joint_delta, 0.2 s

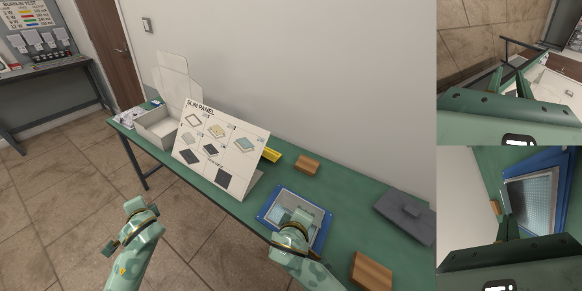R joints 2 22 -39 116 -7 -107 21, 412 -254 94, 67 -51 -54, -43 31 -84, 0. L joints -8 0 -15 126 -11 -96 -16, 398 260 125, 60 45 -66, 53 40 75, 30. Torso joints 403. Base. Camera 128 4 646, 74 3 -67, 4 -100 0

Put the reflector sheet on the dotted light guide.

R498507499498493511508524 L500500500501500500500500 B500500500
